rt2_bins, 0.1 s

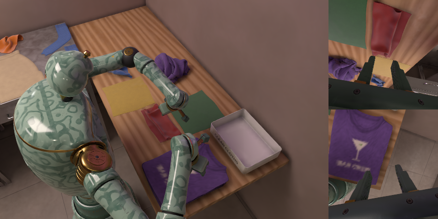R 394 -349 1085, 27 0 -96, 49 -86 14, 50. L 463 20 995, -1 48 -88, -100 -2 0, 35. Base. Camera 106 -720 1984, 27 59 -77, 89 -45 -3

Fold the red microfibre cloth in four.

0 128 128 120 128 129 128 140 128 128 120 128 128 128 174 128 128 128
